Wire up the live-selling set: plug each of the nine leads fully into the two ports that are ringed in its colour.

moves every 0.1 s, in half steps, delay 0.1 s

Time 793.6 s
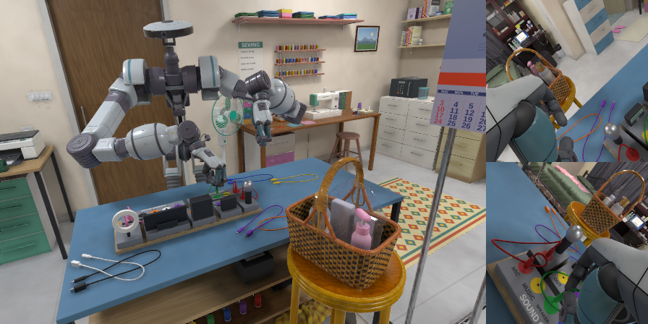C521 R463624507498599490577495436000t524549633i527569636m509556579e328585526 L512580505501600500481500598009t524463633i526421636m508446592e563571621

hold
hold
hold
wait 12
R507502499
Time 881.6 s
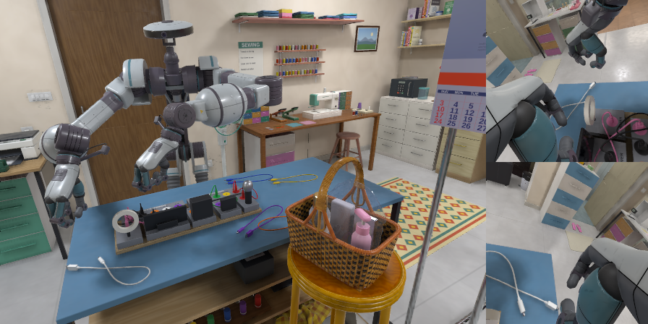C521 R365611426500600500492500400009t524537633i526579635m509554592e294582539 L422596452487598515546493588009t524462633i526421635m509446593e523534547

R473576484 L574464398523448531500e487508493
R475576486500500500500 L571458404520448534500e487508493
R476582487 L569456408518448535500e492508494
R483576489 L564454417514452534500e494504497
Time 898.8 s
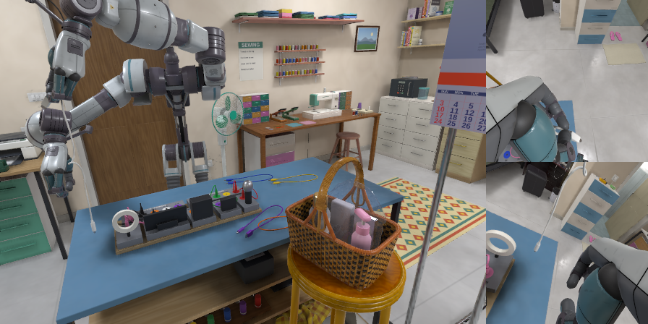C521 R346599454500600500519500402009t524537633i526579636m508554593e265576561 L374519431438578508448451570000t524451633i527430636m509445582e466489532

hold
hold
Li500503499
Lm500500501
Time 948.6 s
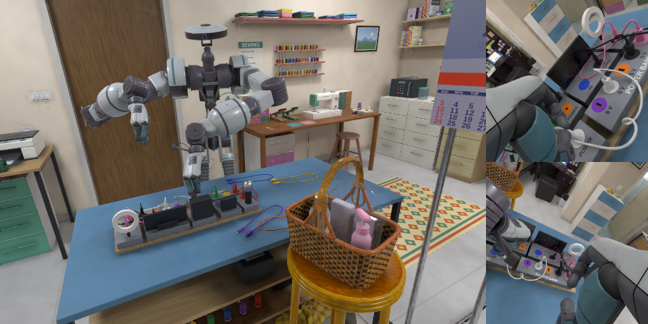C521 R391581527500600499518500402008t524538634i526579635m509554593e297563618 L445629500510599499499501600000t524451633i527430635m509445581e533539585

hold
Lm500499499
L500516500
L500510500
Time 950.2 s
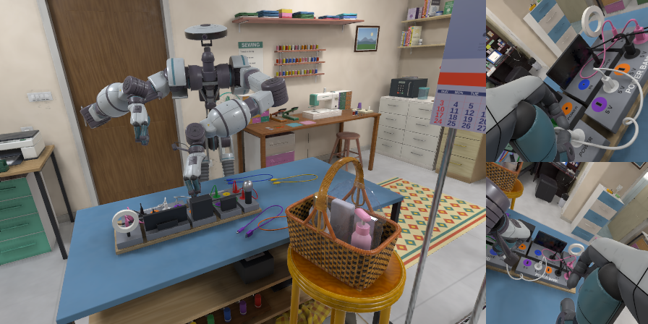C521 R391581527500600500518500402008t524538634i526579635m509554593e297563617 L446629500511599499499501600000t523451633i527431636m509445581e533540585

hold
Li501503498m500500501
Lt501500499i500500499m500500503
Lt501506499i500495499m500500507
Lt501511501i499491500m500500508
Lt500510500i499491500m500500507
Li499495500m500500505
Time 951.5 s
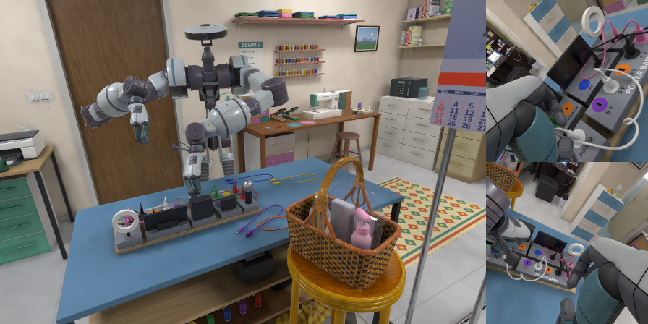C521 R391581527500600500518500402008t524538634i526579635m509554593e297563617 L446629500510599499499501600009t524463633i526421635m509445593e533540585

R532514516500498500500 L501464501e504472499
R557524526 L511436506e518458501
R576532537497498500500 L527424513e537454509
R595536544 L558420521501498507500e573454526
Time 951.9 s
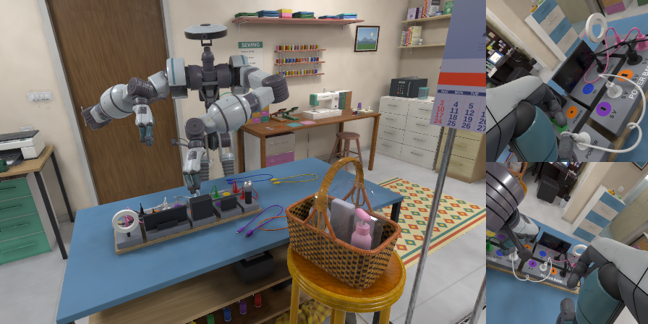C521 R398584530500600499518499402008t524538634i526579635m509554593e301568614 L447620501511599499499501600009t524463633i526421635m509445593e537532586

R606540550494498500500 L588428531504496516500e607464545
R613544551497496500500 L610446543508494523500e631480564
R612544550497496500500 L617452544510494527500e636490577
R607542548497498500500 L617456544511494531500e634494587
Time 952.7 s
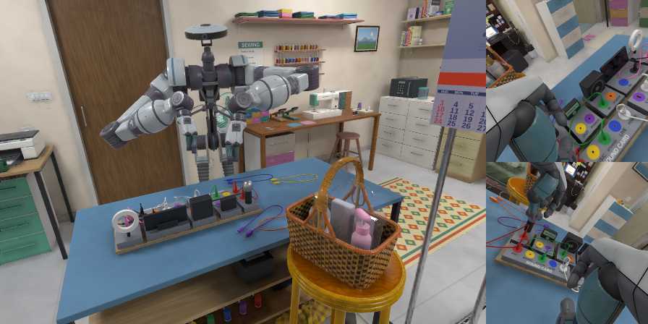C521 R439600549501600494521493403008t524538634i526579635m509554593e326590603 L483599516481598506493493599009t524463633i526421635m509445593e580526612

R585568562494498500500 L617456544508494531500e590502616
R578578567496498499500 L616460546508494531500e580504615
R569580567496498499500 L616458546508494531500e570504616
R563586569497498500500 L614462547507494533500e561506612
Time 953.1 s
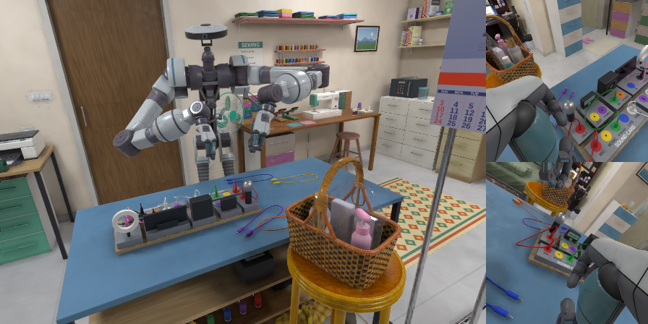C521 R456614562502600490523490403008t524538634i526579635m509554593e340602604 L505590525460591509491486599009t524463633i526421635m509445593e598527635

R559584565497498500500 L613460545506492531500e552506612
R547586552499498499500 L602466540506494528500e541506598
R532576533 L586468533504496524500
R514562517 L561480521503496517500
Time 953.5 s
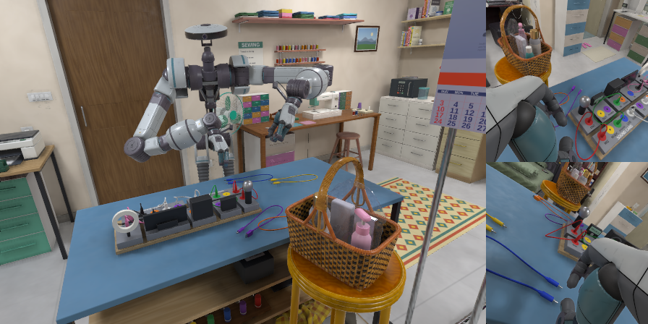C521 R469631574502599489524488404008t524538634i526579635m509554593e349612610 L526581535442581510489481598009t524463633i526421635m509445593e609528657

R503542506 L537488514503498511500
R499520499 L517494506
hold
hold
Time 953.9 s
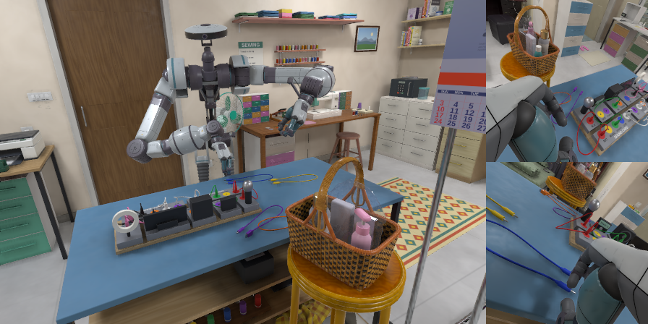C521 R470640577503599489525488404008t524538634i526579635m509554593e349616615 L535578538435575510490479597009t524463633i526421635m509445593e611529665

hold
hold
hold
R500500492499500501500
R503502483497500500500
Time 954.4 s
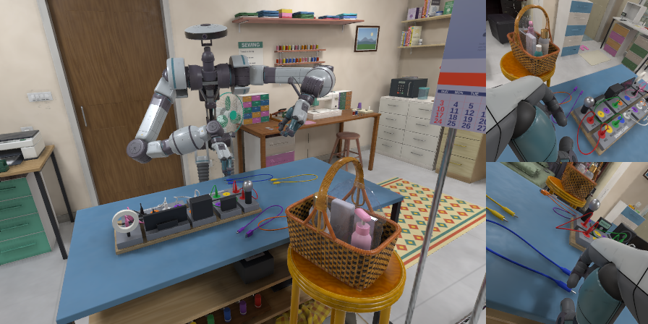C521 R470640576503599489525488404008t524538634i526579635m509554593e349616615 L535578538435575510490478597009t524463633i526421635m509445593e611529665

R503504472496500499500e497492489
R503506466496500499500e494490489
R501504470496500499500e496492490
R503500480496500499500
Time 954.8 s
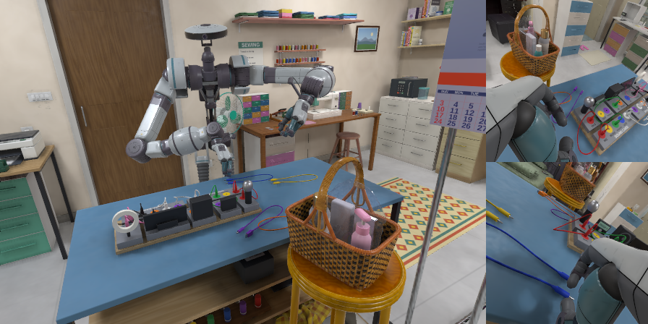C521 R471641571503599486525486404008t524538634i526579635m509554593e349614613 L535578538435575510490478597009t524463633i526421635m509445593e611529665

R500502492
hold
hold
R500500500
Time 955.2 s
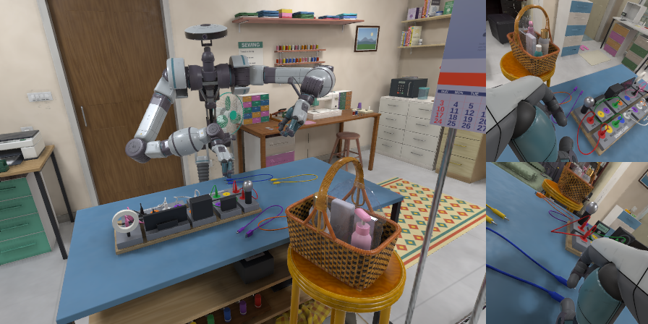C521 R471641569504599484525484404008t524538634i526579635m509554593e348614612 L535578538435575510490478597009t524463633i526421635m509445593e611529665

hold
R500502500
R500508500
R500512500
R500512500
R500510500501498499500
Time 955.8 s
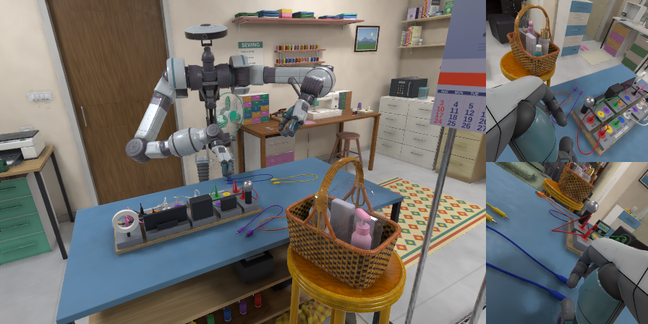C521 R471642569504599485525484404008t524538634i526579635m509554593e348614613 L535578538435575510490478597009t524463633i526421635m509445593e611529665

R500510500
R499512499500500500500
R500512500
R500512500
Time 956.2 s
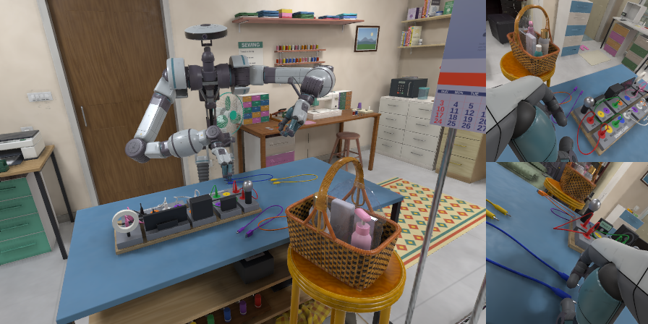C521 R471645569504599485525484404008t524538634i526579635m509554593e348615614 L535578538435575510490478597009t524463633i526421635m509445593e611529665

R500510500
R500510500
R500500500
hold
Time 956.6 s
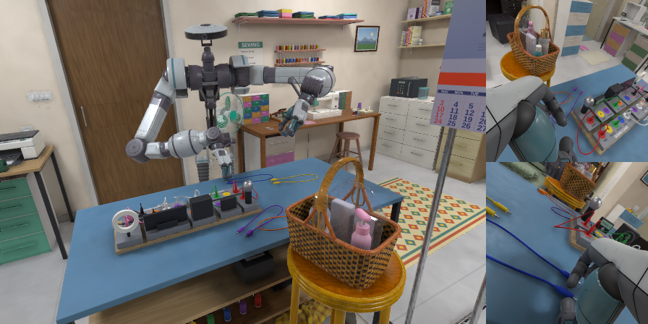C521 R471646569504599485525484404008t524538633i526579635m509554593e348615614 L535578538435575510490478597009t524463633i526421635m509445593e611529665

Rt500498501
Rt500499500
hold
R500500500
Rt500503500i500497500
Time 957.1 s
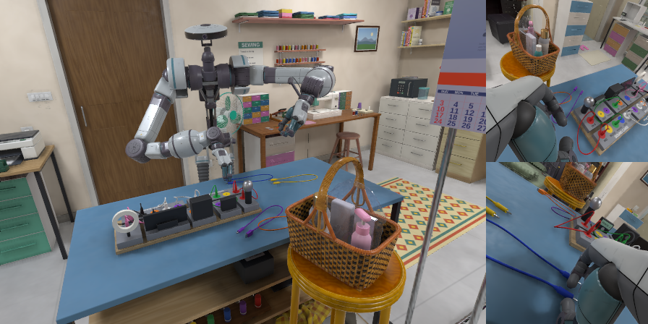C521 R471646569504599485525484404008t524538633i526579635m509554593e348615614 L535578538435575510490478597009t524463633i526421635m509445593e611529665

Rt500505500i500496500
Ri501496500
Rt500503500i501496500
Rt500502500i501496500
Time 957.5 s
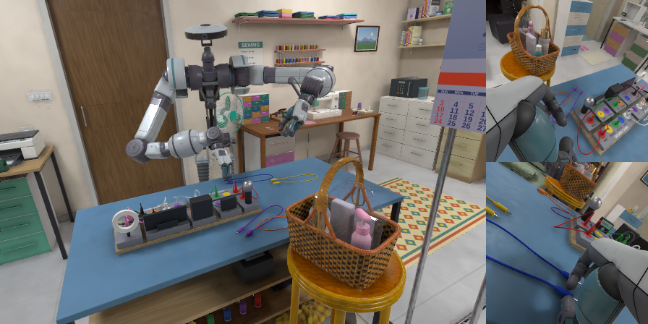C521 R471646569504599485525484404002t524542633i527575635m509554593e348615614 L535578538435575510490478597009t524463633i526421635m509445593e611529665

Rt500502500i500496500
Rt500503500i500496500
Rt500504500i500496500
Rt500504500i500496501
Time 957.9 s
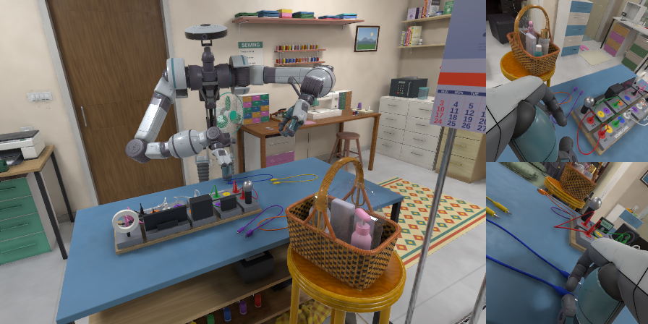C521 R471646569504599485525484404000t524544633i527571635m509554593e348615614 L535578538435575510490478597009t524463633i526421635m509445593e611529665

Rt500500499i500499499
R500504500t501502498i501497498m500500497
Rm500499496
Rt501504498i501496498
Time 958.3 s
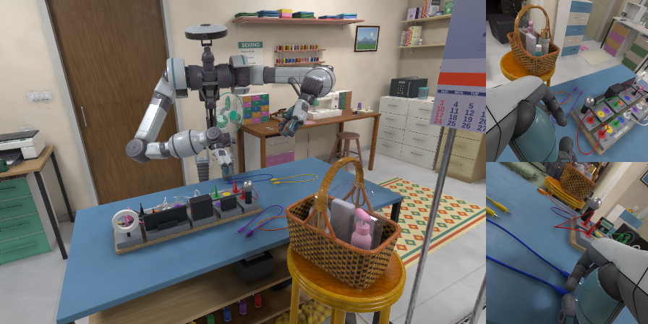C521 R471646569504599485525484404000t524545633i527570635m509554591e348615614 L535578538435575510490478597009t524463633i526421635m509445593e611529665

R500502500t500504499m500500496
Rm500500496
R500504500m500500496
Rm500500496
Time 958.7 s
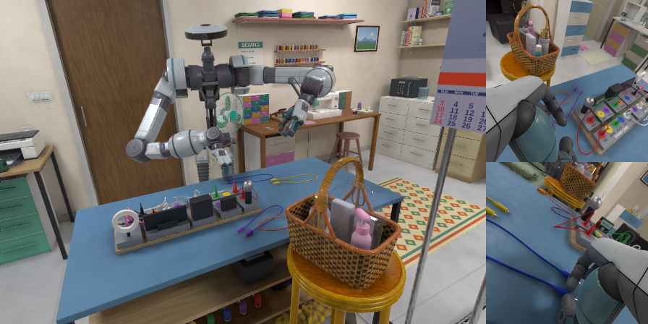C521 R471646569504599485525484404000t524545633i528570635m509554586e348615614 L535578538435575510490478597009t524463633i526421635m509445593e611529665

hold
R500502500
Rm500501498
hold
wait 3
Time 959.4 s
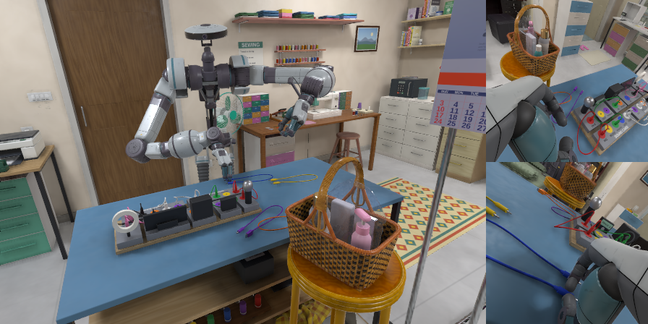C521 R471646569504599485525484404000t524545633i528570635m509555581e348615615 L535578538435575510490478597009t524463633i526421635m509445593e611529665

R500504500
hold
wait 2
R500488500i501495498 L497504500
R503468497t501506498i501494497m500501499 L494506500
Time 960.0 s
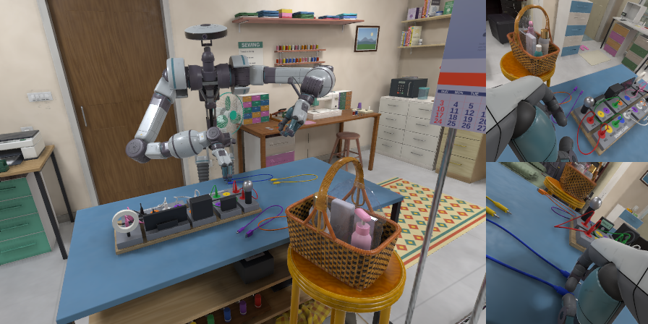C521 R471646569504599485525484404000t524545633i528570635m509555581e348615614 L535578538435575510490478597009t524463633i526421635m509445593e611529665

R517444486501500499500m500501498 L487510501
R533430476504500496500i501494497e540488460 L484512501
R551424461514504483500e548490461 L482518501
R562426449526508466500e548496469 L480520503
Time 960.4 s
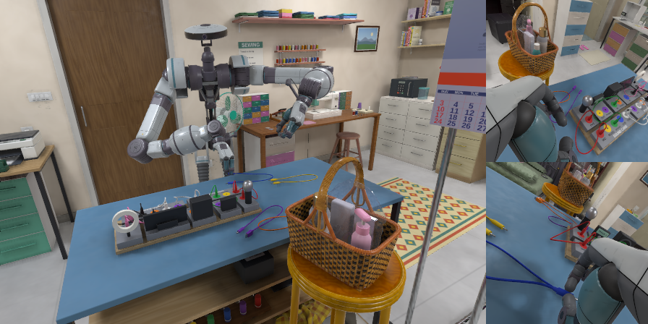C521 R476635566506599487524486404000t524545633i528570636m509556579e352614610 L532580539435575510490478597009t524463633i526421635m509445593e611529664

R568428444533512456500e548504480 L479522504501500501500
R567430442531512455500 L477522503
R568428441530512453500 L479518501
R568432444528510452500 L480522503
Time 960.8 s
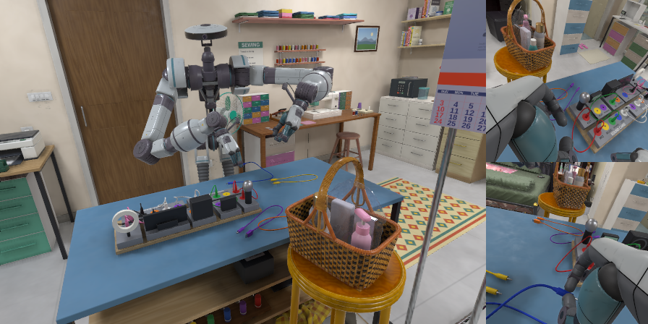C521 R491620555534594507515501401000t524545633i528570636m509556579e362614605 L528584539434575510490478597009t524463633i526421635m509445593e611531663

R569436445527512451500 L480522503
R568438444524512451500 L480518503
R561444451520512455500e551514506 L480516503
R551454458517510460500 L484516504
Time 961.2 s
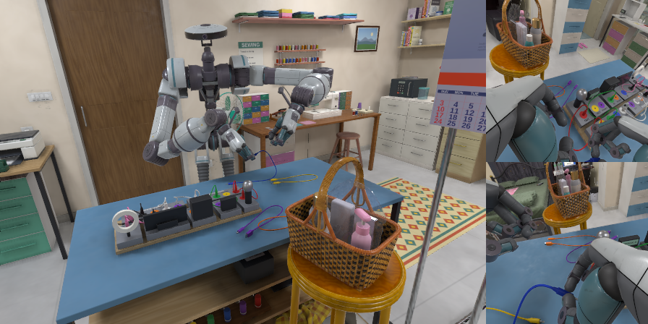C521 R506606544563575520511516402000t524545633i528570636m509556579e374617605 L524588540434575510490478597009t524463633i526421635m509445593e610532661

R537468472511508472500 L489512503
R524480482507504482500 L493508501
R511490492
R503498497501502496500
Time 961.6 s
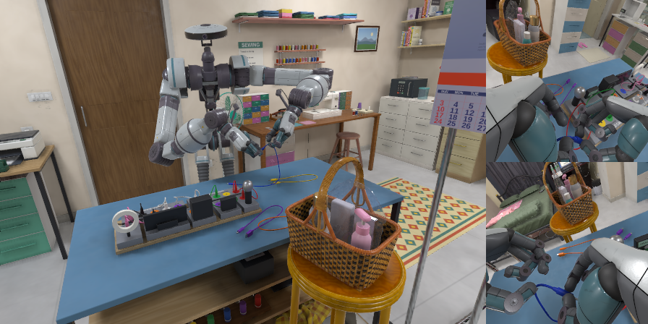C521 R513599539576561523511523403000t524545633i528570636m509556579e382618605 L522590540434575510490478597009t524463633i526421635m509445593e610533660

hold
hold
hold
R500500500
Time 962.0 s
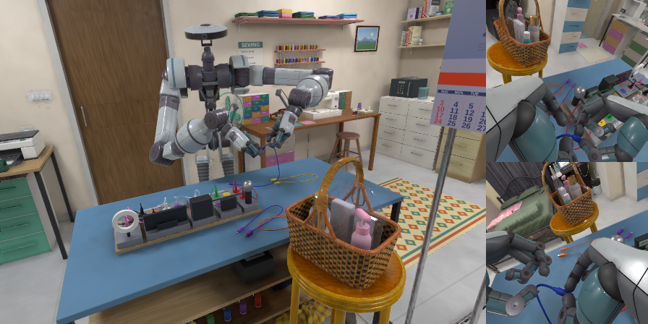C521 R513599539577560522510523403000t524545633i528570636m509556579e382619606 L522590540434575510490478597009t524463633i526421635m509445593e610533660

hold
hold
hold
hold
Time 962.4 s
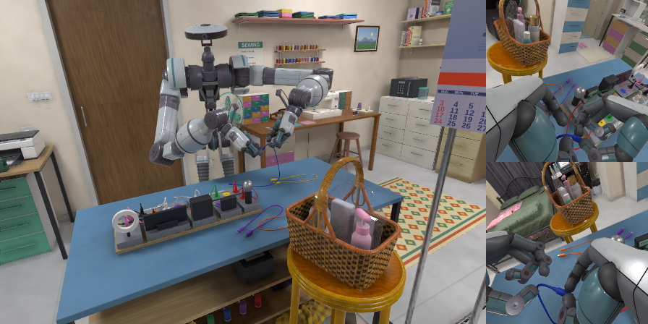C521 R513599539577560522510523403000t524545633i528570636m509556579e382619606 L522590540434575510490478597009t524463633i526421635m509445593e610533660

hold
L494506503497498497500
L489512503494494497500
L483516506494494497500
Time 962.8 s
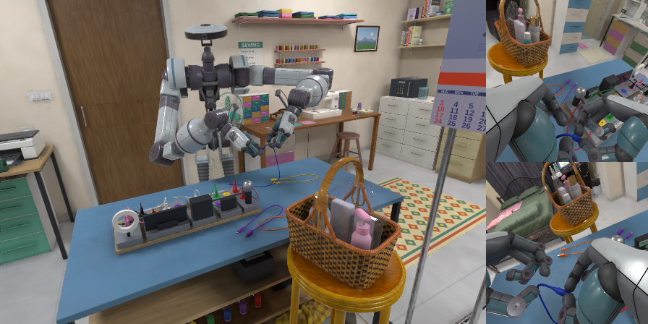C521 R513599539577560522510523403000t524545633i528570636m509556579e382619606 L521591540435576509489479597009t524463633i526421635m509445593e610533660

L482516504
L484514501499498499500
L489512500
hold
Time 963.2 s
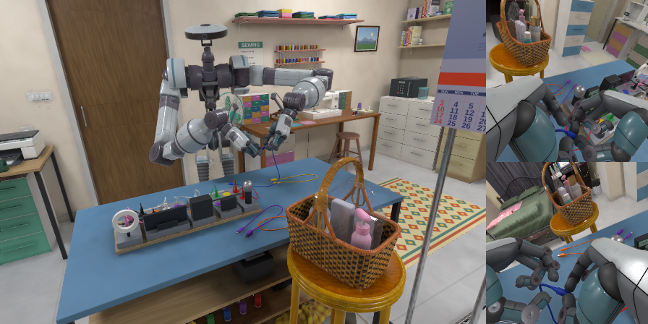C521 R513599539577560522510523403000t524545633i528570636m509556579e382619606 L518594540436576505486481597009t524463633i526421635m509445593e610534660

Lm499500500
hold
hold
L500502500t500499500
hold
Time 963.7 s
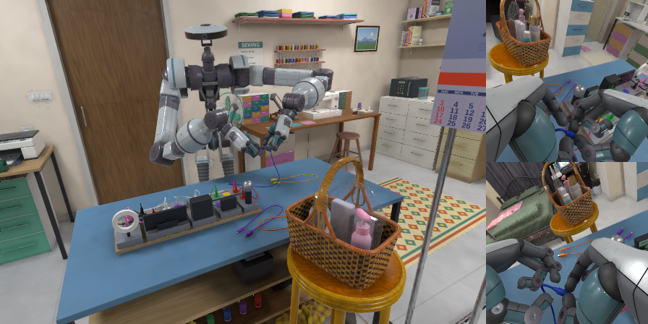C521 R513599539577560522510523403000t524545633i528570636m509556579e382619606 L518594541436576505486481597010t524463633i526421635m508445593e610534660

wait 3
Lt500497500i500503500
L499502499t500496500i500505500
Lt500496500
Lt500497500i500505500
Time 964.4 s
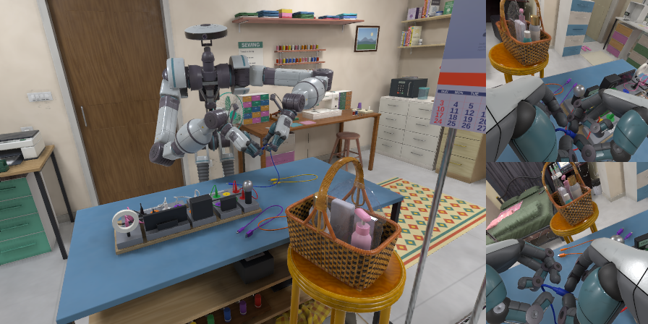C521 R513599539577560522510523403000t524545633i528570636m509556579e382619606 L518595540436576505486481597006t524460633i526423635m508446593e610534660

Lt500497500i500505500
Lt500497500i500505500
Lt500497500i500505500
Lt500496500i501505500
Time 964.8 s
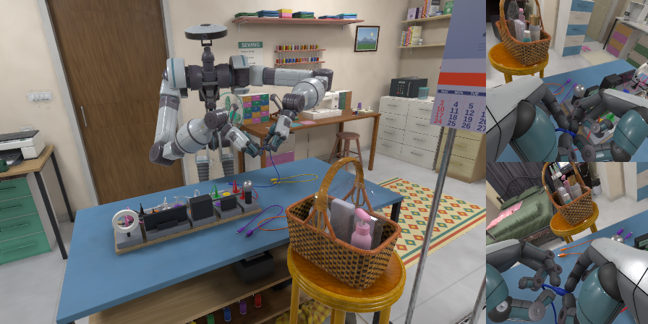C521 R513599539577560522510523403000t524545633i528570636m509556579e382619606 L518595540436576505486481597000t524457633i527429636m508446593e610534660

Lt500496500i501505500
Rt503505498i501493496m500500499 Lt500496500i500500499
Lt500499499i500503499
Lt501496497i501506497m501500498
